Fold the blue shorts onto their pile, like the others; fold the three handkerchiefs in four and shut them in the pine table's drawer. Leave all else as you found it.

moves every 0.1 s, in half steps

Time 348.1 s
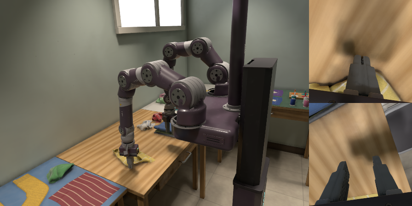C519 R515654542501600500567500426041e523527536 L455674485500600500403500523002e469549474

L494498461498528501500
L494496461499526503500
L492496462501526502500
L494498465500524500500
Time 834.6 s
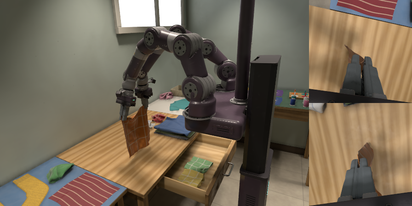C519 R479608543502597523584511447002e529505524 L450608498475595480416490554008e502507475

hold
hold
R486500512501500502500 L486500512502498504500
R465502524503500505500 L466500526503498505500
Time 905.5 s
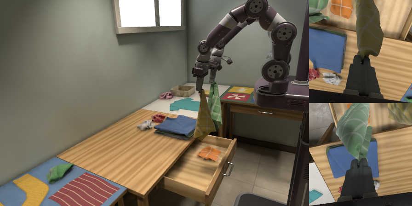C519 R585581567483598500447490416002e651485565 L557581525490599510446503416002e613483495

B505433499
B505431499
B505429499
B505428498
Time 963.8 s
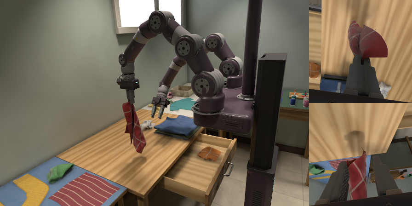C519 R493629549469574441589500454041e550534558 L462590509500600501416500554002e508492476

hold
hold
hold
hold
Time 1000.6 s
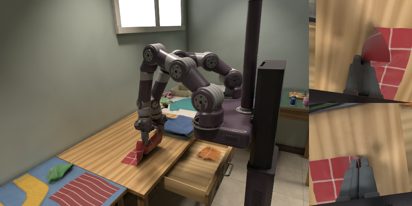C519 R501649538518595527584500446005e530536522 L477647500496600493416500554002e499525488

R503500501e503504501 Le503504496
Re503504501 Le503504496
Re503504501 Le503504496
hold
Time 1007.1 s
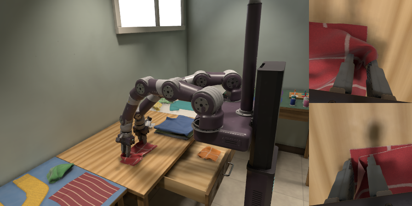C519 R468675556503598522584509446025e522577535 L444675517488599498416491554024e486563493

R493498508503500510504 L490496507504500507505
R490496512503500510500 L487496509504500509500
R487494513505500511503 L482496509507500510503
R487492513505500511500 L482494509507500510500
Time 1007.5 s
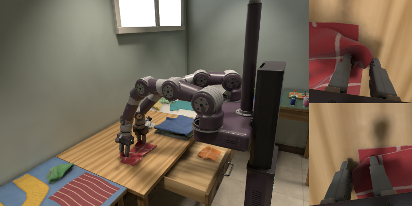C519 R466675559496597524583517447032e522575536 L440675519482598501417484553032e486563493

R488490513504498512500 L483492506507500510500
R490484512501498511500 L485484505506500508500
R494476510500500509504 L488476504505500506504
R496468509501500506500 L491468504504500504500
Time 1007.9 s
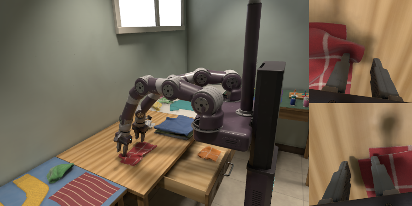C519 R463672561489596526582524447036e522571537 L437672520476597506418477552036e486561492

R496464506501500506500 L493466504504500504500
R497476504500500504500 L496476502
R501490502 L500490500
hold
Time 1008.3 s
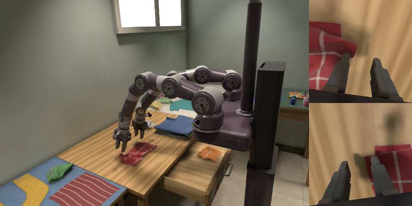C519 R462667562486596526581526448036e523567538 L435667521474596508419474552036e486557492

hold
R506494499498504501500 L502492495499500498500
R513488498496510500505 L503484487498498496500
R519484497494516501500 L502478481499496494500
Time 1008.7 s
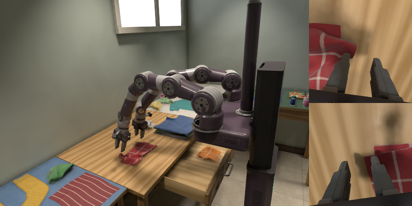C519 R463667562486596525580526446036e523565538 L435666520475597507418475552036e486556491

R521482496492520502509 L501474475499496494500
R521478496492522502500 L500472473498496492500
R521478496489524501503 L500470473498494492500
R521478498489524501500 L501470475498494492500
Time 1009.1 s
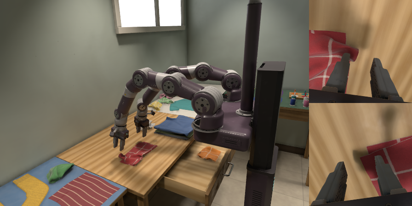C519 R467662561489597520568522431048e524559539 L435660514481598506415481549036e485551487

R523478497491522500504 L499470476498496492500
R522478496491522500500 L501470475496496491500
R521478496490522503503 L500470473496494493500
R521480498490522503500 L500470473498494492500
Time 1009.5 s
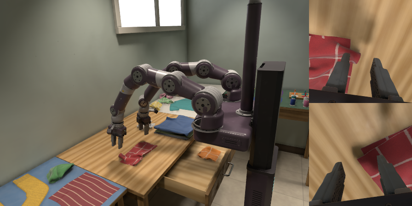C519 R471658561490598515555518418055e526552540 L434654509486599503412487546036e484546484

R521480498491522500503 L501470475498496492500
R521478496491524500500 L501470475498496492500
R521478496489524501504 L500472473497494490500
R522478496489522501500 L498470474497494490500
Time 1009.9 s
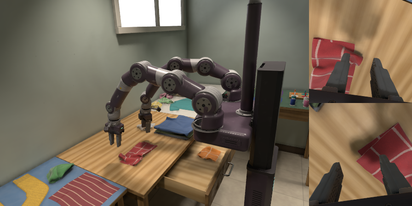C519 R475654560492599511541513410062e528547542 L434649504492600502410492543036e483542480

R521478498491522500503 L499470476498496492500
R519480497492520502500 L500474478497496495500
R517484498494516501500 L501478479497496495500
R513488498496512500500 L502482486
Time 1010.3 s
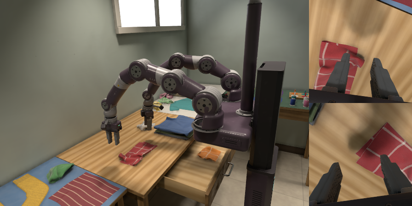C519 R479650560492600505525507404065e531542543 L433643498498600500408498539036e483539476

R508490498496510500500 L502486490498498496500
hold
R504498500
hold
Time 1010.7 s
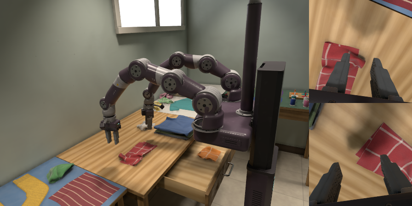C519 R480649559492600504521505402065e531540544 L433641497500600499408500538036e483539476

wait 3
R503498501
hold
hold
R505494502 L507498505500494500500
R511492504 L513500512500486500503
R517488507 L520504517500478500500
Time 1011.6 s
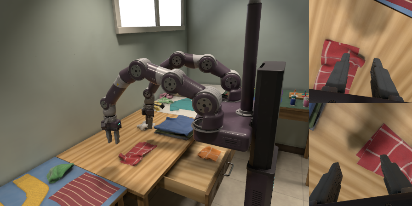C519 R480648560492600504521505402065e532539544 L434641498500600499406500535037e483539477

R520486508500498500497 L524506521500472500500
R522486509499498498500 L523508524500470500500
R523484511499498498500 L523508524502468499505
R523486511 L523510524502468499500
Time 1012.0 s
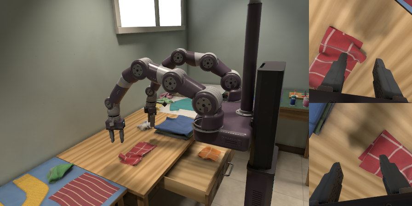C519 R484645561492600503522505403062e534536545 L438643502500600499401500515044e485539480

R524486513499498498496 L522510522501470502500
R527486513 L522512522501470502500
R527486513 L522512522500470500504
R529488513 L522514522500470500500
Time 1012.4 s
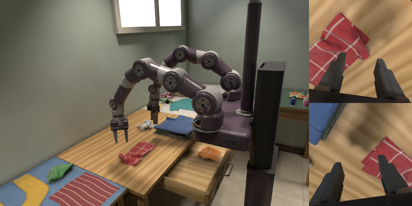C519 R490642565493600503523504403058e537532547 L443646508500600499401499488048e486540484

R528488515501498497497 L521516521500470500503
R529488517 L521516519502470499500
R530490516 L519514520502470499500
R530488516500498500500 L519516520500468500500
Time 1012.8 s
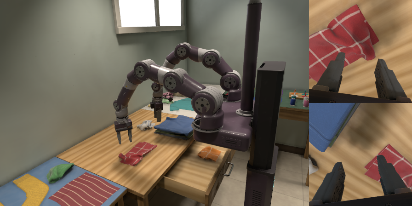C519 R496640568494600503524504403055e541528549 L447650513500600499406500465051e488542487

R532490515499498498497 L519516520500468500504
R531490518 L519518520500470500500
R531490518 L519518520501470502500
R534490519500498500500 L518518518503470501500
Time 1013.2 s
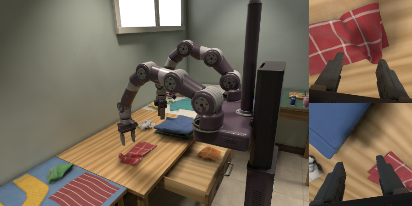C519 R503638572494600502525504403052e545525551 L451654517500600499417499444055e489545491

R536492518499498498497 L519518515502472499500
R537492520501498497500 L520520517500476500500
R538492521500498496500 L518524518500482500503
R542492526 L518526518500484500500
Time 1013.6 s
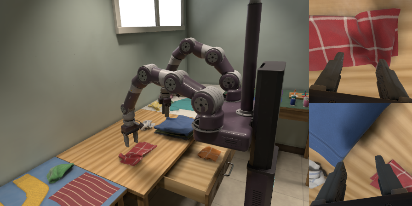C519 R510637577496600502527503404049e549523554 L455659521500600499429499430058e490549494

R545492527499498498497 L519528520500486500500
R547492528498498496500 L519530520503486501500
R547492528500498496500 L518532518503486501500
R545494527500498496500 L516530514500486500500
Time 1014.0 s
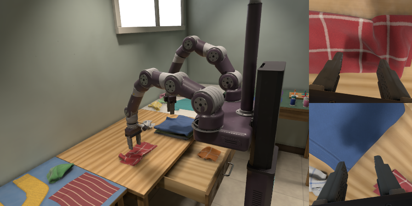C519 R519635582497600501528501404046e554520558 L458666525500600500436499423058e492555497

R542496526 L512528510500486500500
R536496522501498497500 L508524507503486501500
R531498518501498497497 L506520504503490501500
R528498515 L504518498500494500500
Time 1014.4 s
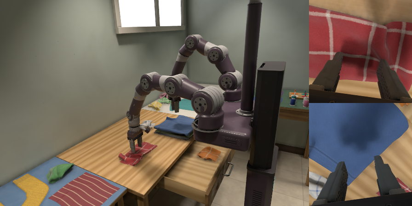C519 R528635588499600500530501405044e558519562 L460672528500600500445500416058e492560499

R524498513499500498500 L501516497
R520498513 L500514500
R520498513 L502514499
R518498509 L501512497
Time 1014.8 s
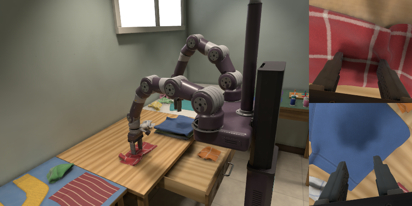C519 R533635592500600500530500405043e561519564 L460676528500600499446499416058e492563500

R515498508500500500497 L501510497
R513498507 L501508497
R509498504 L502504499
R507498501 L502502499500500500497
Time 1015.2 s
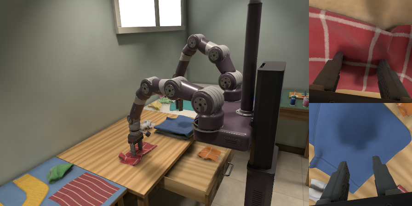C519 R535635593500600499530500405040e562519565 L460678528500600499446499416058e492565500

R504498500 L501502497500500500490
hold
L501502497500500500509
hold
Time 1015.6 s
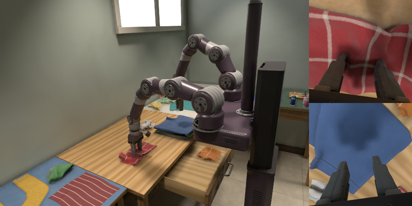C519 R536635594500600500530500405040e562519565 L460678528500600499446499416053e492566500

hold
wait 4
R500498496
hold
hold
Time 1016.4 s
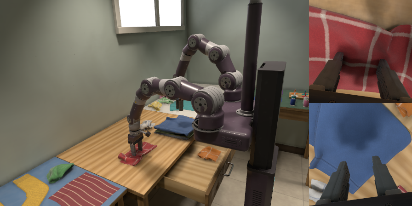C519 R536635593500600500530500405040e562519565 L460678528500600500446500416057e492566500

R499498498
hold
hold
L503502496500500500490
L503502496500500500490
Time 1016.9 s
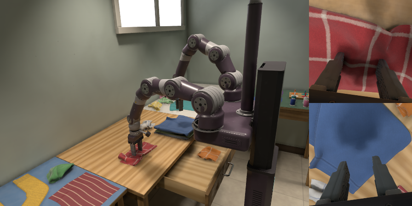C519 R536635593500600500530500405040e562519565 L460678528500600500446500416047e492565500

L501502497500500500503
hold
hold
L503502496500500500490
